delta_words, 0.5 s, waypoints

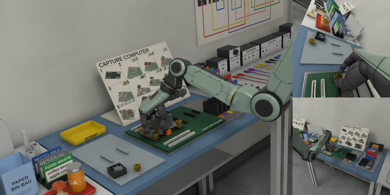R -41 639 1301, 1 100 2, -100 1 -6, 9, tips 19 36 149, 24 73 150, 8 54 84, -14 50 75. Base. Camera 1493, -4 36 93, 99 11 0

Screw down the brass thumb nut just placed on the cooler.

R up 1 open 7t500495499i499505499m500500500r500500500 B500500500
